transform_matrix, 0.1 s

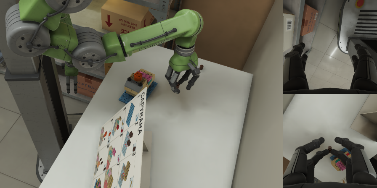R 420 -162 973, 5 -14 -99, -94 -34 0, 26, tips 18 -21 147, 18 21 147, -18 10 144, -18 -10 144. L -26 261 525, -8 13 -99, 0 -99 -13, 126, tips 18 74 147, 18 -74 147, -18 -74 147, -18 74 147. Base. Camera 172 -843 1815, 10 61 -79, 99 -8 6
right matrix: 0.333 -0.942 0.051 0.420 -0.932 -0.336 -0.138 -0.162 0.147 -0.001 -0.989 0.973; gripper: 0.026; thumb: 0.018 -0.021 0.147; index: 0.018 0.021 0.147; middle: -0.018 0.010 0.144; ring: -0.018 -0.010 0.144
left matrix: 0.997 -0.005 -0.076 -0.026 0.005 -0.992 0.126 0.261 -0.076 -0.126 -0.989 0.525; gripper: 0.126; thumb: 0.018 0.074 0.147; index: 0.018 -0.074 0.147; middle: -0.018 -0.074 0.147; ring: -0.018 0.074 0.147
base: 0.000 0.000 0.000

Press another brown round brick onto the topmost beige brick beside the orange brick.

right matrix: 0.557 -0.828 0.074 0.390 -0.820 -0.561 -0.113 -0.137 0.135 0.002 -0.991 0.977; middle: -0.018 -0.003 0.138; ring: -0.018 0.003 0.138
left matrix: 0.997 -0.005 -0.077 -0.026 0.005 -0.992 0.127 0.261 -0.077 -0.127 -0.989 0.525
